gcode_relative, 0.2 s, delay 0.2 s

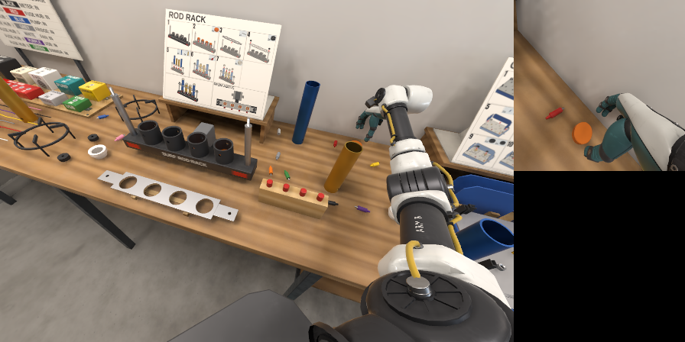R 476 -742 81, 0 0 -100, 87 -49 0, 66, tips 15 6 125, 24 87 125, 6 88 126, -10 40 66, -21 39 59. Base. Head -28 42. Camera 126 -46 538, 57 -34 -75, -46 -88 5

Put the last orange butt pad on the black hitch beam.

G91 G1 X0.0 Y0.6 Z-9.2 A0.0 B0.0 C0.0 S66.4
